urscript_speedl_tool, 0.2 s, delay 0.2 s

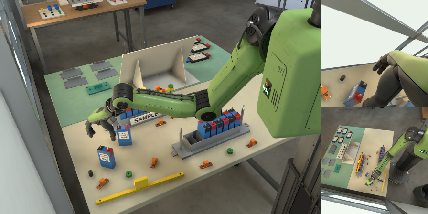R -247 717 787, 0 100 3, -94 -1 35, 74, tips 15 2 124, 24 91 125, 6 91 125, -10 40 66. Base. Camera 879, -3 60 80, 100 4 0

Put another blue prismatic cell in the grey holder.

speedl(in_tool([0.004, -0.003, 0.125, 0.02, 0.02, -0.03]), a=5)
rq_move(58)
set_thumb([0.000, 0.000, 0.000])
set_index([0.000, 0.000, 0.000])
set_middle([0.000, 0.000, 0.000])
set_ring([0.000, 0.000, 0.000])
set_base([0.000, 0.000, 0.00])
